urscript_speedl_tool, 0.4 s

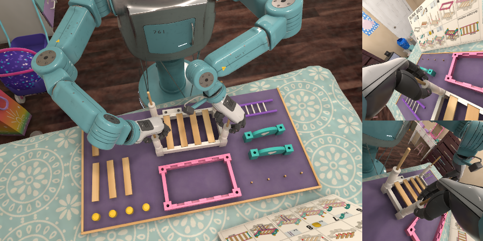R -109 709 296, 1 100 0, 88 -1 48, 21, tips 15 29 125, 24 65 125, 6 65 125. L 124 709 333, 0 100 0, -92 0 39, 20, tips 15 -28 124, 24 -64 126, 6 -63 126. Base. Camera 876, -3 89 45, 100 3 0

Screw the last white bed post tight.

speedl(in_tool([-0.002, -0.001, 0.000, 0.00, 0.00, -0.61]), a=5) # right
rq_move(245) # right
set_thumb([0.002, 0.015, -0.004]) # right
set_index([-0.001, -0.009, -0.001]) # right
set_middle([0.000, -0.005, -0.003]) # right
speedl(in_tool([0.000, 0.001, 0.001, 0.01, 0.01, -0.61]), a=5) # left
rq_move(246) # left
set_thumb([0.002, -0.014, -0.003]) # left
set_index([-0.002, 0.007, -0.002]) # left
set_middle([0.000, 0.007, -0.004]) # left
set_base([0.000, 0.000, 0.000])
